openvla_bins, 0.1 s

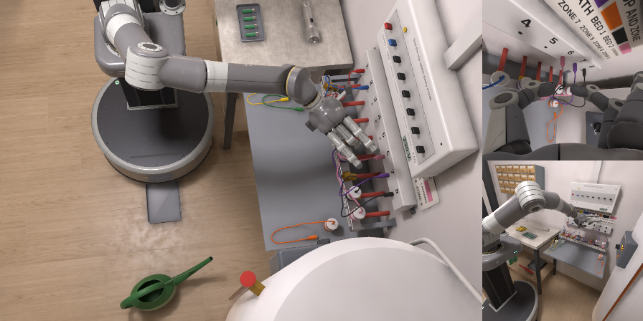R 338 -62 1401, 71 56 43, 14 49 -86, 26, tips 0 -26 158, 30 124 157, 0 23 160, -30 124 157. Base. Camera 1597, 6 -31 -95

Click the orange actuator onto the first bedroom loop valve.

126 131 129 130 129 130 50 128 125 128 128 128 128 128 132 128 128 128 128 128 128 128
